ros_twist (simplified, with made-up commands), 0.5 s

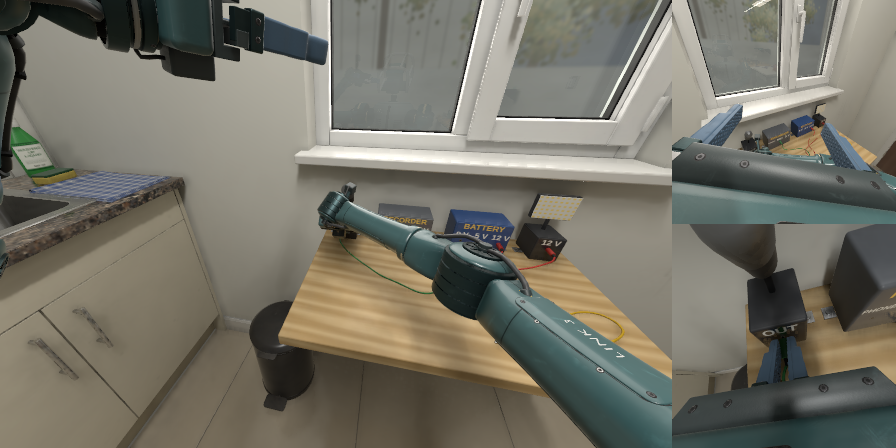R 739 -41 49, 71 -16 -69, -22 -98 0, 11. L 444 54 469, 70 -71 -11, -72 -68 -18, 110. Base. Camera 117 -2 426, 87 -2 -50, -2 -100 0

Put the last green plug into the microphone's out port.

right_twist: {linear: {x: -0.003, y: 0.003, z: 0.000}, angular: {x: 0.00, y: 0.00, z: 0.00}}
right_gripper: {position: 0.000}
left_twist: {linear: {x: 0.000, y: 0.000, z: 0.000}, angular: {x: 0.00, y: 0.00, z: 0.00}}
left_gripper: {position: 0.110}
cmd_vel: {linear: {x: 0.000, y: 0.000}, angular: {z: 0.000}}
